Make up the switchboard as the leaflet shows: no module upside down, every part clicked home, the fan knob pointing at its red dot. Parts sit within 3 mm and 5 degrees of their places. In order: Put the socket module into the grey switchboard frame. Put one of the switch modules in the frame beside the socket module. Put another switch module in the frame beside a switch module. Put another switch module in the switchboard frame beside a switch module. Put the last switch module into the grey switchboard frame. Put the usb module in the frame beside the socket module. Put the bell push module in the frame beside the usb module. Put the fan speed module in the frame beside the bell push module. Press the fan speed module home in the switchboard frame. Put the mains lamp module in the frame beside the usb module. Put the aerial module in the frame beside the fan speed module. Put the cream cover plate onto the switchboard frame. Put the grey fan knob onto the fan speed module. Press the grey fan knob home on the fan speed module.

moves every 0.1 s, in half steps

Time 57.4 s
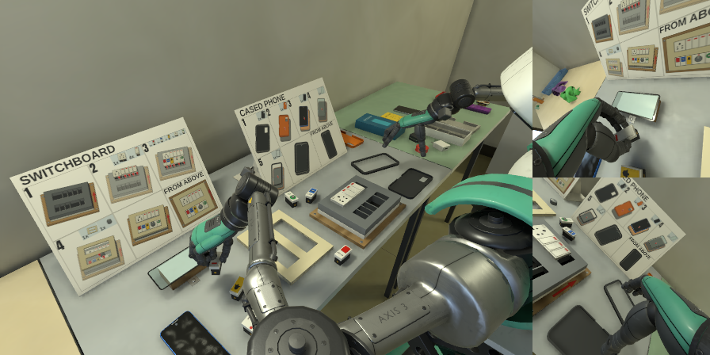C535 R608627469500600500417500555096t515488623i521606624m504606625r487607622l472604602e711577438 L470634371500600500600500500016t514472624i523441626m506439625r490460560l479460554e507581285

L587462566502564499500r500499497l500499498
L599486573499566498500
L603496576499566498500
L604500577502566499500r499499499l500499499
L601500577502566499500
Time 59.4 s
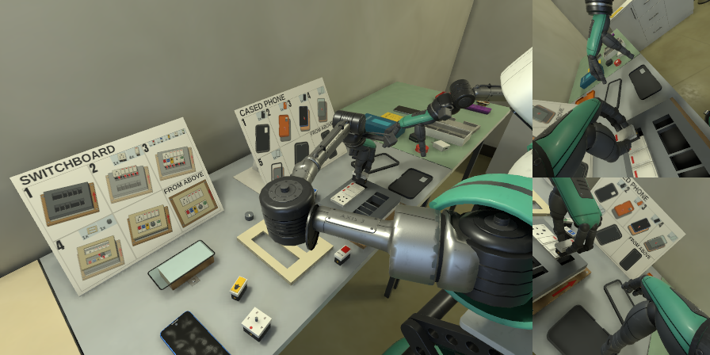C535 R608627470500600500417500555096t515488623i521606624m504606625r487607622l472604602e711577438 L570631445500600499435499424016t514472624i523441626m506439625r490457556l478458551e509591356

L509504506502506499500
hold
hold
L499504498501498497500
L497510499501498494500
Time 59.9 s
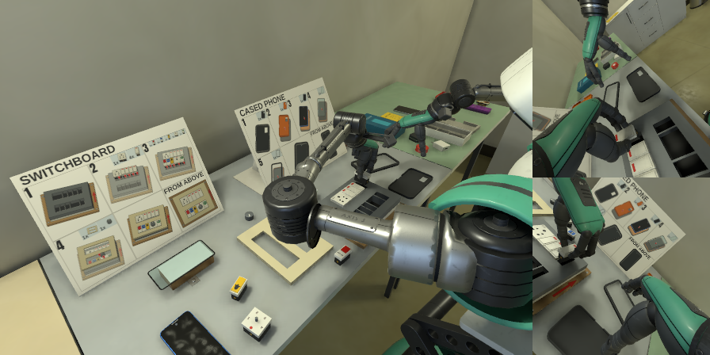C535 R608627469500600500417500555096t515488623i521606624m504606625r487607622l472604602e711577438 L571632446501600500433500426016t514472624i523441626m506439625r490457556l478458551e510592357

L497514499
L499516498
L502514499
L502510499
L500506500
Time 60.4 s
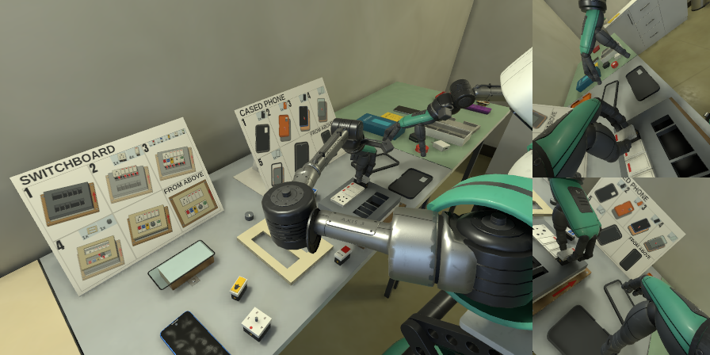C535 R608627469500600500417500555096t515488623i521606624m504606625r487607622l472604602e711577438 L571635446502600501433502425016t514472624i523441626m506439625r490457556l478458551e510594356

L500506500
L500510500
L502512499t504478493i498514495m499508497
L499510498
hold
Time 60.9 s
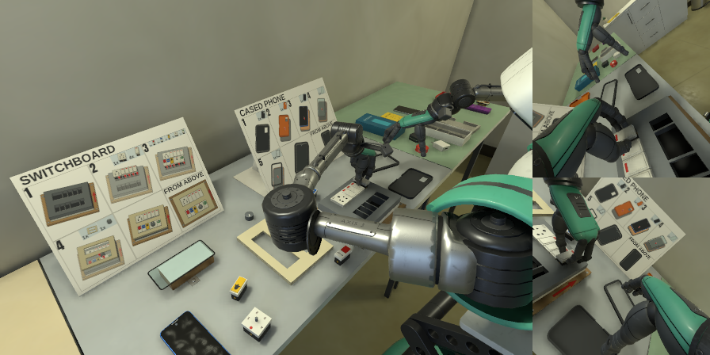C535 R608627469500600500417500555096t515488623i521606624m504606625r487607622l472604602e711577438 L571638445502600501433502425017t515472624i524441626m506439625r490457556l478458551e510595355

hold
hold
L500502500t502489497i498507497m500504498
L500504500t499500500i500501500m500501500
Lt500501500i500499500m500499500
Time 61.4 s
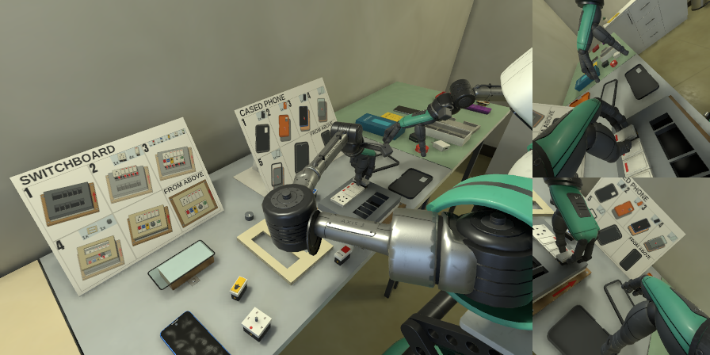C535 R608627469500600500417500555096t515488623i521606624m504606625r487607622l472604602e711577438 L571638446502600501433502425018t515472624i524440626m506439625r490457556l478458551e510595355

L500502500t500501500i500498500m500498500
L500500500t500502500i500498500m500497500
L500496500t500503500i500497500m500497500
L500484500t500509500i500489500m500492500r500502504l500501503
L498472497498500501500t501513500i500484499m500487500r500501503
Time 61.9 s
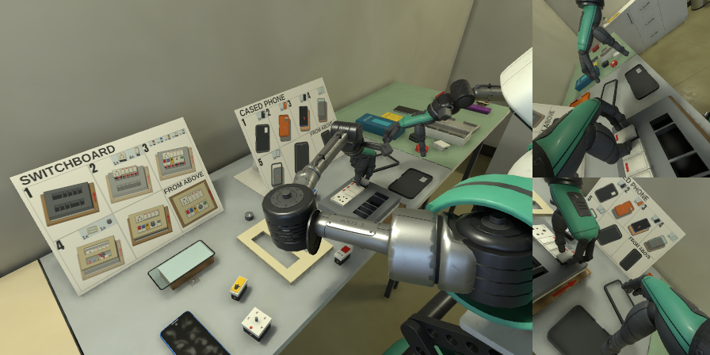C535 R608627470500600500417500555096t515488623i521606624m504606625r487607622l472604602e711577438 L571637446502600500433502425027t514476624i524435626m506434625r490457556l478459551e510595356

L485468483493500507500t501515500i500482499m500484500r500502507l501502506
L472474470488500512500t500509500r500500504
L471490468489500513500t500503500r500500504l500500503
L477506474492500510500i499499500m501498500r500500502l500500502e493484488
L489516486r500500502
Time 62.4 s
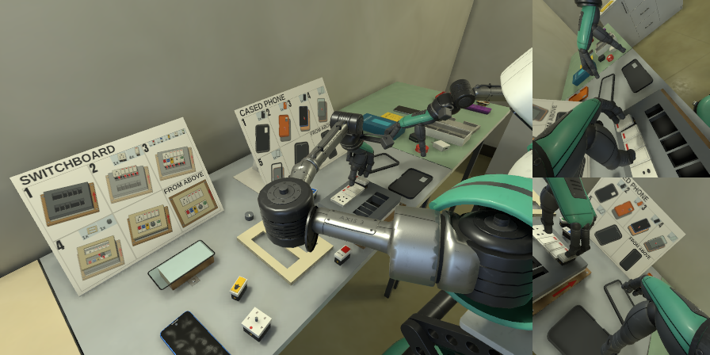C535 R608627469500600500417500555096t515488623i521606624m504606625r487607622l472604602e711577438 L565633439494600493434491426056t515489625i524418625m506418625r490459563l478460557e508590353

L498520497
L502526499498500501500r500500502l501500501
L499528498m500499500r500501501l501500501
L497528499i500499500r500501501
L496532498r500501501
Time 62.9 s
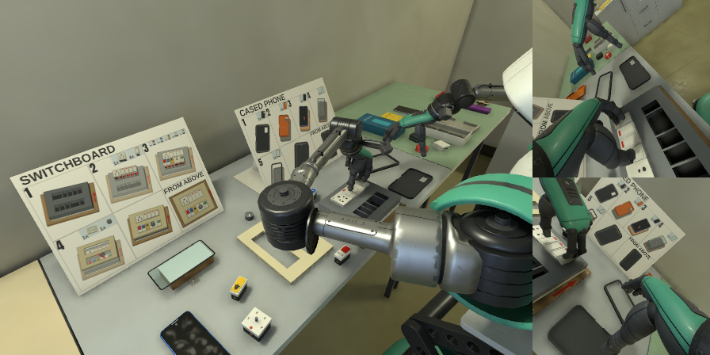C535 R608627469500600500417500555096t515488623i521606624m504606625r487607622l472604602e711576438 L565636439494600494434491426054t515489625i523419625m506420624r490459565l479461559e508591353

L496530498i500498501m500497501
Li500497501
hold
Li501497501m500496502
L497518499495502503500t500497500i500501501m500501501
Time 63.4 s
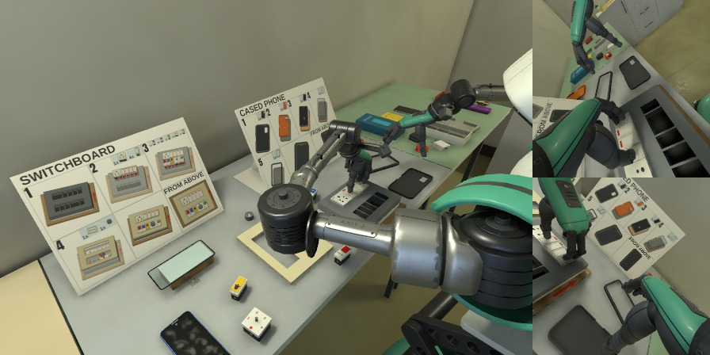C535 R608627469500600500417500555096t515488623i521606624m504606625r487607622l472604602e711576438 L565637439495600495434493425054t515489625i523419625m506419625r490460566l479461559e508592352

L493502500496510505500t500496500m500500501
L486486499499520506500t501490499i500505500m500504500r500500498l500500499
L463480504503544505500t501483498i499510499m500509499r500500497l500500497
L443478507511568503500t501479496i499513498m499512497
L431488507514582501500t499505500i500498500m500499500r500500501l500500502
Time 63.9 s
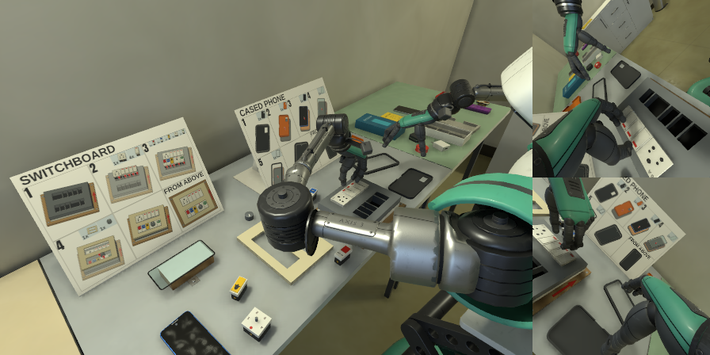C535 R608627470500600500417500555096t515488623i521606624m504606625r487607622l472604602e711576438 L557634440491600500414492449030t516472623i523428625m506427624r490460564l479461557e508592353

L427496507514584501500m500494501l500500502
L425502508512584497500t499515502i501492501e517500532
L426506510513584494500r500500501l500500501e524494544
L429514511512584493500
L434522510512580493500
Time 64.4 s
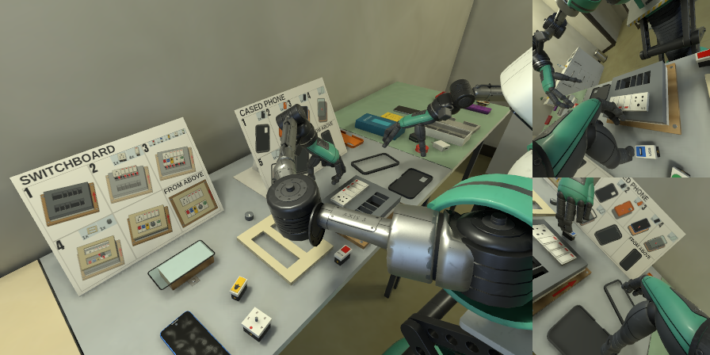C535 R608627470500600500417500555096t515488623i521606624m504606625r487607622l472604602e711577438 L539635443502599516402498521047t515484624i524422625m506421625r490460566l478461559e513593361

L454532505509564495500
L476534503505544497500
L491524501502524499500
hold
hold
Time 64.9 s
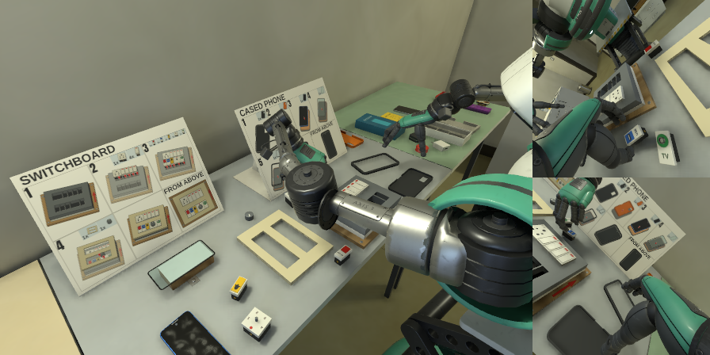C535 R608627470500600500417500555096t515488623i521606624m504606625r487607622l472604602e711577438 L533641444512598518416501554048t515485624i524422625m506421625r490460566l478461560e521593370

hold
L502510499t500494500i500505500m500505500
L502522499501502502500
L502530499i500505500m500505500
L502530499t500496500i500505500m500505500
